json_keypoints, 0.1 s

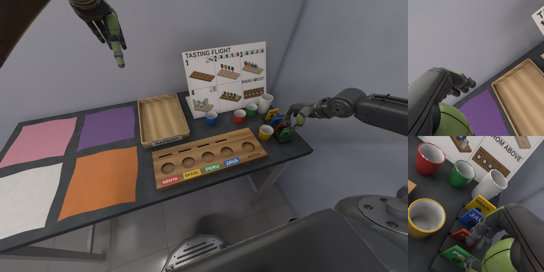R 410 -502 85, 0 -1 -100, 100 -7 0, 13, tips 15 33 124, 24 61 125, 6 61 125, -10 40 65, -21 39 59. L 588 51 372, 0 0 -100, -100 0 0, 96, tips 15 12 123, 21 -106 124, 4 -106 125, -13 -107 122, -28 -104 102. Base. Head -18 50. Camera 96 -27 552, 61 -20 -77, -31 -95 0
{"right": {"points": [409.3, -501.1, 205.1, 393.1, -500.6, 85.0, 426.4, -503.0, 85.2], "thumb": [14.9, 32.6, 123.7], "index": [23.8, 60.9, 125.2], "middle": [5.8, 61.1, 124.6], "ring": [-10.1, 40.1, 65.3], "little": [-21.2, 38.7, 58.8]}, "left": {"points": [587.9, 51.0, 492.1, 529.7, 51.2, 372.1, 645.7, 51.3, 372.0], "thumb": [15.1, 12.0, 123.1], "index": [21.1, -105.6, 124.2], "middle": [4.0, -106.2, 125.3], "ring": [-12.5, -106.9, 121.5], "little": [-28.1, -104.4, 102.2]}, "base": [0.0, 0.0, 0.000], "head": [-0.314, 0.871]}

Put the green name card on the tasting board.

{"right": {"points": [408.5, -501.6, 201.6, 394.3, -501.2, 81.6, 423.4, -503.3, 81.7], "thumb": [15.9, 36.6, 122.7], "index": [22.8, 57.9, 124.2], "middle": [5.8, 60.1, 123.6], "ring": [-10.1, 41.1, 65.3], "little": [-21.2, 39.7, 58.8]}, "left": {"points": [587.9, 51.1, 492.0, 529.7, 51.3, 372.1, 645.7, 51.3, 371.9]}, "base": [0.0, 0.1, 0.000]}
